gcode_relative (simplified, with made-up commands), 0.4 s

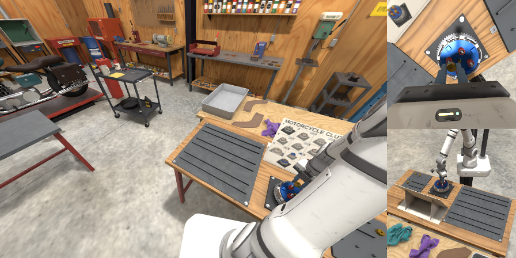R 360 -277 982, -1 0 -100, -85 -53 1, 23. Base. Camera 6 164 1584, 73 12 -68, 17 -99 0

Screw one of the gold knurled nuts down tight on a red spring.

G91 G1 X4.5 Y3.7 Z0.0 A-0.3 B0.1 C2.9 S0.0
